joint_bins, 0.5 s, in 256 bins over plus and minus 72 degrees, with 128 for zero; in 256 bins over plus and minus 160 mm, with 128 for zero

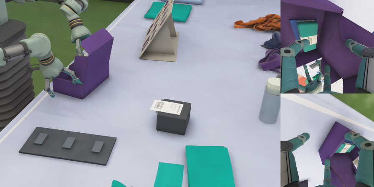R joints 82 44 -87 106 -109 78 137, 492 -120 871, 6 41 -91, 15 90 42, 101, tips 0 -58 147, 50 28 146, -51 30 146. L joints 75 36 -77 117 -150 80 93, 554 50 922, 54 -40 -74, 76 61 23, 100, tips 0 59 147, 50 -29 147, -50 -29 147. Torso joints 307. Base. Camera 1204 -1349 1656, -24 82 -51, 95 30 3

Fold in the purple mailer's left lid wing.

128 128 128 128 128 128 128 176 128 128 128 129 128 129 129 128 129 130 140 136 116 178 125 89 183 128 128 128 128 128 128 128 128 128 128 128 128 128
